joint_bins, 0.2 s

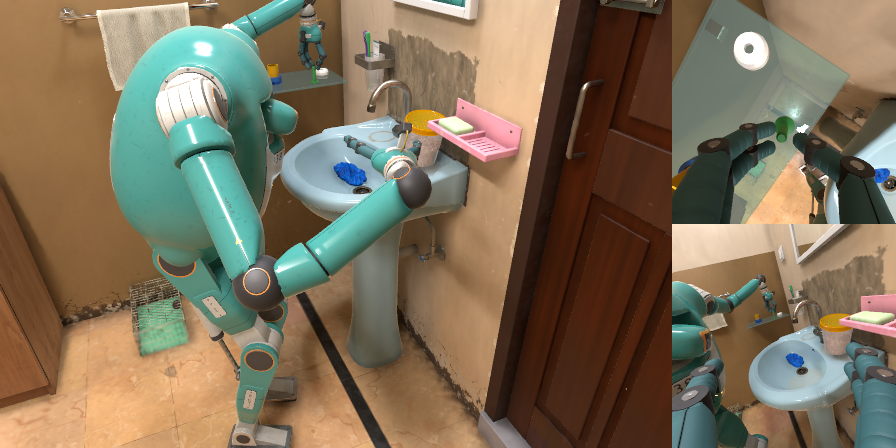R joints 31 42 -4 110 125 -74 41, 387 -102 1023, -13 99 -7, 97 11 -21, 126, tips 0 -75 146, 12 74 147, -12 74 147. L joints -29 72 65 92 73 -106 119, 198 718 994, 5 18 -98, 79 -61 -7, 17, tips 0 18 145, 12 -17 146, -12 -16 147. Torso joints 455. Base. Camera 310 -1084 1434, -3 85 -53, 100 1 -4

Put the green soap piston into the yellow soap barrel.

126 127 126 125 128 127 126 255 128 128 128 128 128 128 128 128 128 125 128 122 128 129 133 129 32 128 128 128 128 128 128 128 128 128 131 128 128 128
